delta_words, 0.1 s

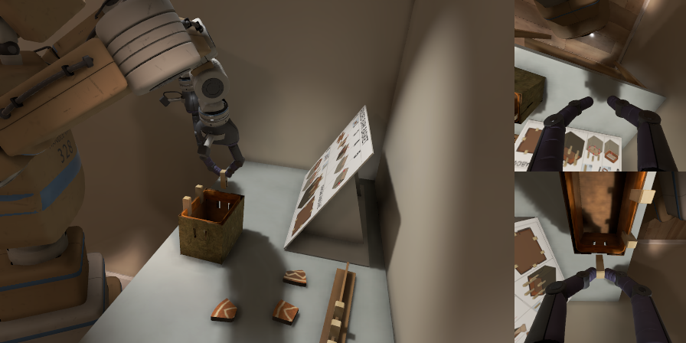R -60 337 733, 10 94 33, -96 0 29, 7, tips 0 -12 146, 0 11 146. L -139 332 914, 14 99 5, -14 -3 99, 20, tips 0 19 146, 0 -18 146. Base. Camera 495, 2 41 91, 100 -6 0

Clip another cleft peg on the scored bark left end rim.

R left 3 down 2 away 2 ccw 1 close 7t500510496i500486494 L right 0 open 1t500500500i500500500 B500500500
